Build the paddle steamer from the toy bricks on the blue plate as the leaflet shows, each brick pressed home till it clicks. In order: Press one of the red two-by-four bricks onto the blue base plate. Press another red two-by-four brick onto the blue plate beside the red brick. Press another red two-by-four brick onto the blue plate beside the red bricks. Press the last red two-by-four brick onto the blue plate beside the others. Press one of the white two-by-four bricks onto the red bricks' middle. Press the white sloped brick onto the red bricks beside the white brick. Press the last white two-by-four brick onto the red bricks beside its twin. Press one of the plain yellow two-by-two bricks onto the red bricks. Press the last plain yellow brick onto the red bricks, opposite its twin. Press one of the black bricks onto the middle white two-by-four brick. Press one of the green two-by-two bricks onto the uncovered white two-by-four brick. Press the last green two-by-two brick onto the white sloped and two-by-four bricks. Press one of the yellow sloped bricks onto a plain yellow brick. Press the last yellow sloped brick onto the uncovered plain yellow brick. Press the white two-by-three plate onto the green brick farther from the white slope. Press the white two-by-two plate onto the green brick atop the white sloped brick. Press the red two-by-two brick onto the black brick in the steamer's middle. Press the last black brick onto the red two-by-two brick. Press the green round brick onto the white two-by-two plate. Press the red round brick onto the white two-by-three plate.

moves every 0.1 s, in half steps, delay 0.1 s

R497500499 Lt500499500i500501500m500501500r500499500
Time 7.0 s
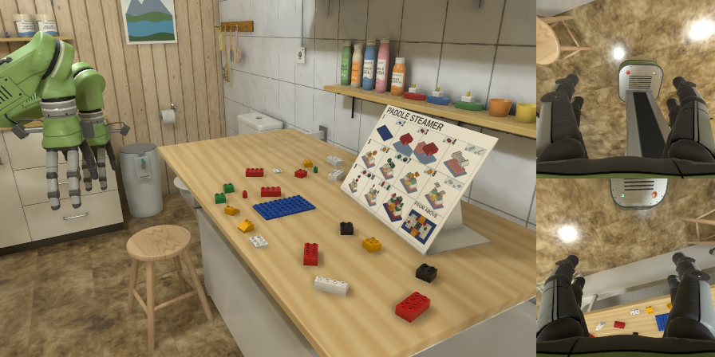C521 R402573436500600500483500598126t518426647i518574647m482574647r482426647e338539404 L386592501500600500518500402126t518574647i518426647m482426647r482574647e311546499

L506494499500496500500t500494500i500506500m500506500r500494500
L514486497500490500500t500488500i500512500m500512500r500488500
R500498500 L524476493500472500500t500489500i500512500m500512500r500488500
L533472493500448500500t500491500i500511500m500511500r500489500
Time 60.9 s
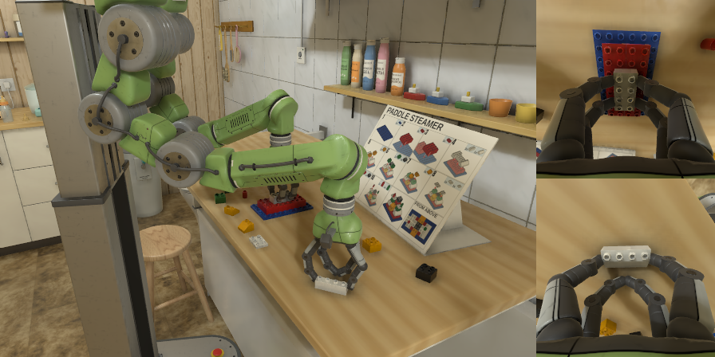C521 R534619422500600500408500539057t518465646i518537646m482503647r482494646e460561439 L509612512500600500457500590025t519520645i518479645m482479645r482519646e441573538

R500486525 Lt500501500i500499500m500499500r500501500
R498478557500504500500 L496500500t500501500i500499500m500499500r500501500
R495476588500508500500 L496498500t500501499i500499499m500499499r500501499
R494476611500512500500 L497486502t500503499i500498499m500498499r500502499
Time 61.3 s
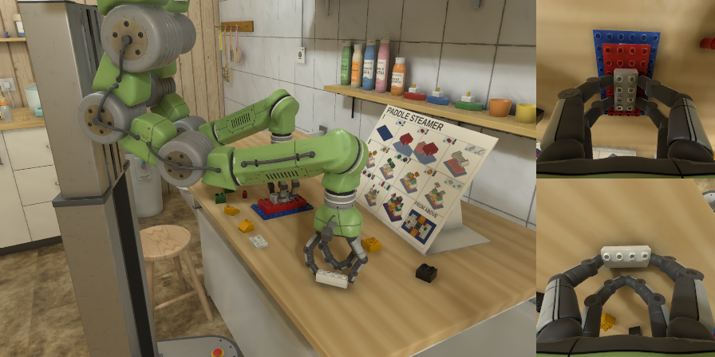C521 R535617427500600500408500540057t518465646i518537646m482503647r482494646e459560440 L509612511500600500457500590030t519522646i518477646m482476646r482522647e441573538

R496474622500516500500 L501472506i500498499m500498499r500502499
R499474627500522500500 L514452524500508500500t500502500i500498500m500498500
R500476629502528499500 L525440548500516500500t500504501i500496501m500496501r500506501
R499476627503532501500 L539442572500522500500t500510501i500491501m500491501r500511501
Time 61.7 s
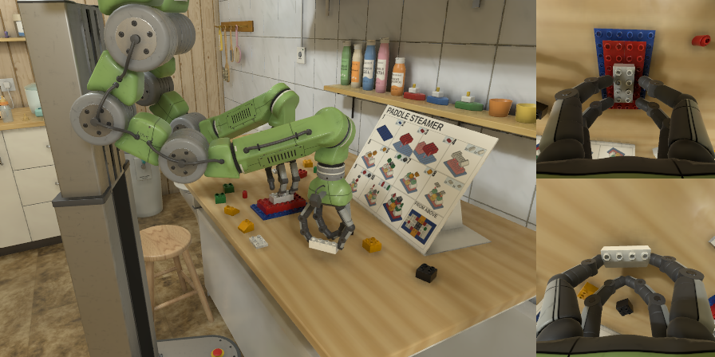C521 R534611452500600499414501550057t518465646i518537646m482503647r482494646e458560444 L510606514500600500459500591034t519525645i518475645m482474645r482524646e442569538

R497474628503536501500 L549452590500528500500t500515501i500486501m500486501r500516501
R500474629501538502500 L553464601500532500500t500516501i500484501m500484501r500517501
R500474629502538499500 L555472604502532499500m500488500r500512500
R499476627502536499500 L558480605502532499500i500493500
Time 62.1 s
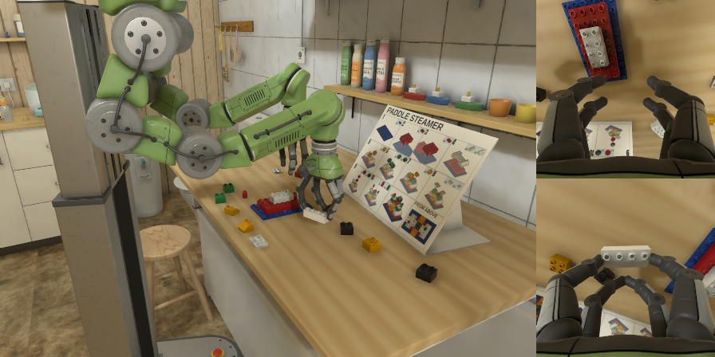C521 R534606478500600499429501570057t518465646i518537646m482503647r482494646e464560451 L519596531499600499477501597062t519539646i518462647m482462647r482539647e448559539

R494482628503536501500 L559486607502534499500
R486492625503532501500 L559494607502534499500
R479504616503528501500 L558498605501534497500
R468520590503520501500 L556504602502532496500
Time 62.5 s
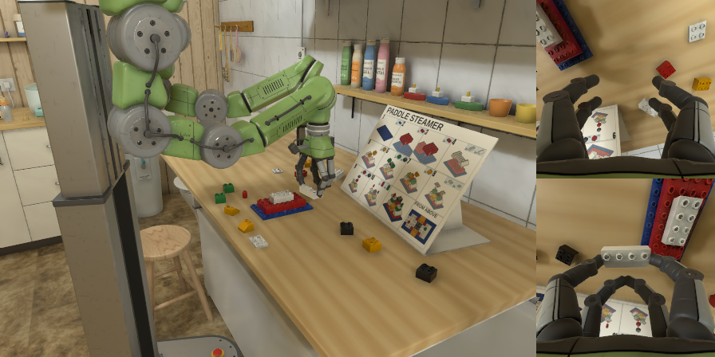C521 R532603505500600499448501586057t518465646i518537646m482503647r482494646e471559462 L532593554499600499501501600073t519545647i518455647m482455647r482545647e459554544

R465532559502510499500 L553510597502530496500
R473532529502504499500 L543518579503526498500
R486524508 L533522557501520497500
R495514499 L519522533501512497500
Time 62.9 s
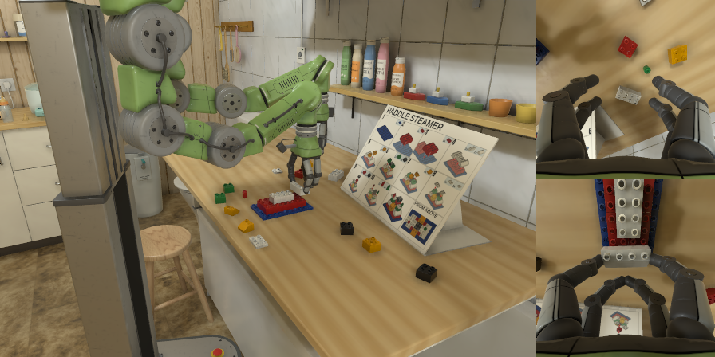C521 R526608519500600498457501590057t518465646i518537646m482503647r482494646e471562468 L542596574499600499523501597074t519545647i518455647m482455647r482545647e471551552

L511518515502506496500
L504510502
L499504498
Le497470499
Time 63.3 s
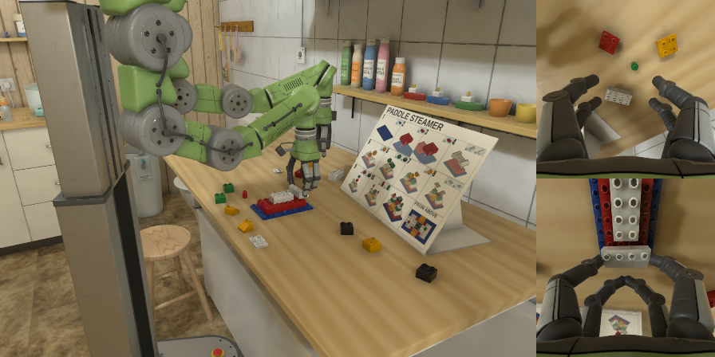C521 R526610519500600499457500590057t518465646i518537646m482503647r482494646e471563468 L545600579500600500528500596074t519545647i518455647m482455647r482545647e474552555

Le499468498
Le500466500
L499498498
R496498498
R494498497 L500496496
Le502466499
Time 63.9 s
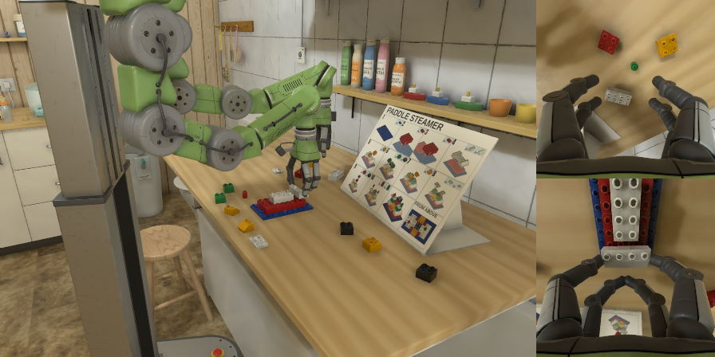C521 R526610519499600499457500590057t518465646i518537646m482503647r482494646e471563468 L545600579500600500528500596074t519545647i518455647m482455647r482545647e473553555

R496498498
Le500466500
Le500466500
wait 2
R495500496500502500500
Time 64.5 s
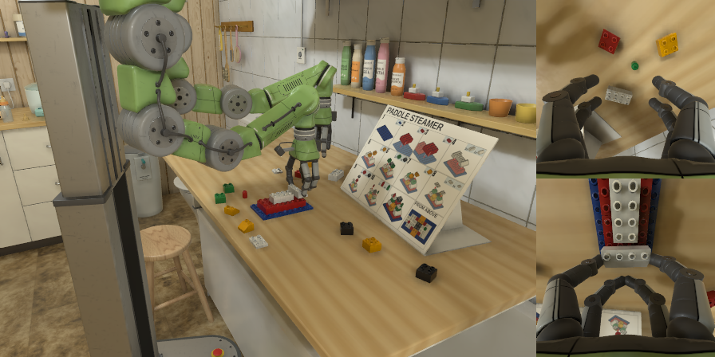C521 R525610519499600499457500590057t518465646i518537646m482503647r482494646e470563468 L546600579500600500528500596074t519545647i518455647m482455647r482545647e473553555

R492502493
R490504494500502500500
R493506495
R495504496
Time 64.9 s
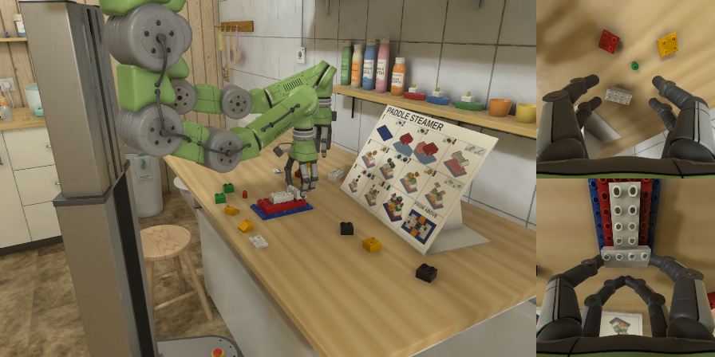C521 R524611518499600499458500591057t518465646i518537646m482503647r482494646e469564467 L546600579500600500528500596074t519545647i518455647m482455647r482545647e473553555

R498504497
R499506498
R499508498
R499510498
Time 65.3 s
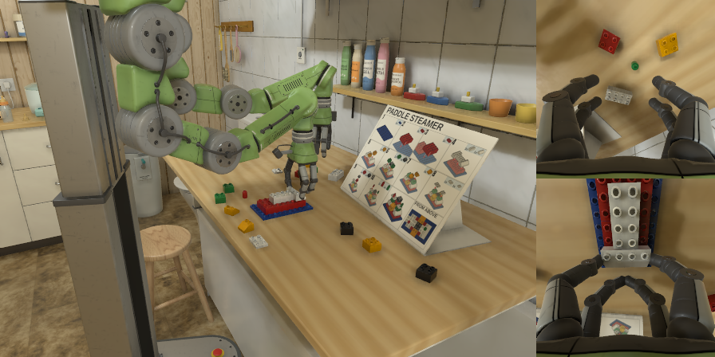C521 R524612518499600499458500591057t518465646i518537646m482503647r482494646e469565467 L545600579500600500528500596074t519545647i518455647m482455647r482545647e473553555

R499514498
R499518498
R497520499
R497524499
